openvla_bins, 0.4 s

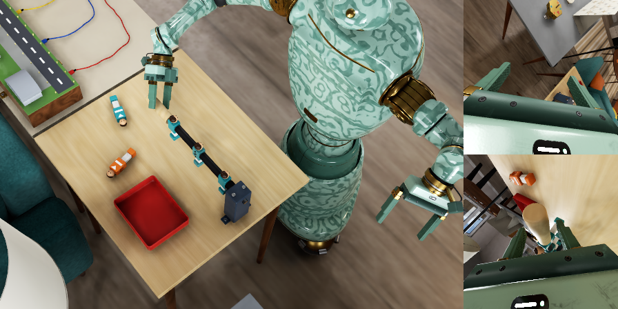R -225 -153 1855, -9 99 11, 52 -5 86, 58. L 401 168 1409, -46 78 43, -89 -38 -27, 110. Base. Camera 1688, 5 -49 -87

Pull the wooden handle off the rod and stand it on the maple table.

127 137 129 127 127 128 127 128 128 128 128 128 128 255 128 128 128
